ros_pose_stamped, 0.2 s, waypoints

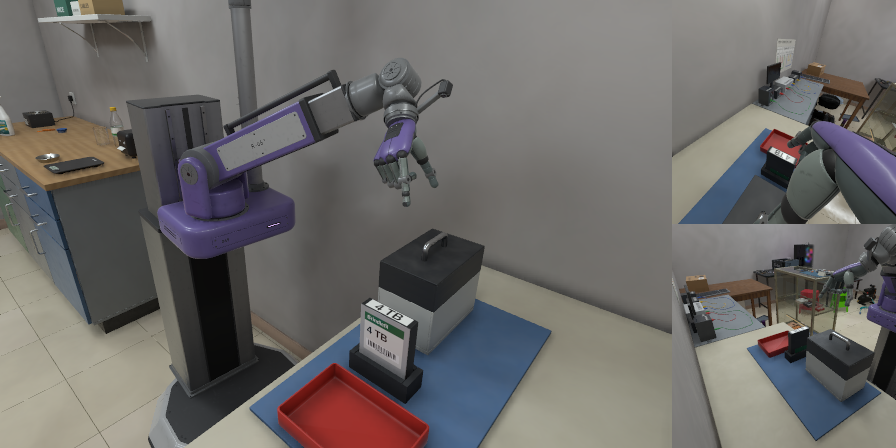R 631 129 1176, 45 15 -88, 23 -97 -5, 65, tips 15 -10 122, 16 103 119, 7 37 87, -9 31 79, -18 32 71. Camera 1049 -438 1431, -68 60 -42, 66 75 1
pose: {position: {x: 0.6313, y: 0.1287, z: 1.1759}, orientation: {x: -0.964, y: -0.104, z: -0.241, w: 0.053}}
gripper: {position: 0.0650}
thumb: {thumb_x: 0.0150, thumb_y: -0.0100, thumb_z: 0.1220}
index: {index_x: 0.0156, index_y: 0.1032, index_z: 0.1186}
middle: {middle_x: 0.0065, middle_y: 0.0367, middle_z: 0.0866}
ring: {ring_x: -0.0087, ring_y: 0.0314, ring_z: 0.0787}
little: {little_x: -0.0183, little_y: 0.0324, little_z: 0.0709}

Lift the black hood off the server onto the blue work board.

pose: {position: {x: 0.6185, y: 0.1902, z: 1.0939}, orientation: {x: -0.987, y: -0.057, z: -0.153, w: 0.009}}
gripper: {position: 0.0652}
thumb: {thumb_x: 0.0148, thumb_y: -0.0097, thumb_z: 0.1220}
index: {index_x: 0.0159, index_y: 0.1034, index_z: 0.1190}
middle: {middle_x: 0.0065, middle_y: 0.0367, middle_z: 0.0865}
ring: {ring_x: -0.0088, ring_y: 0.0312, ring_z: 0.0780}
little: {little_x: -0.0181, little_y: 0.0329, little_z: 0.0722}
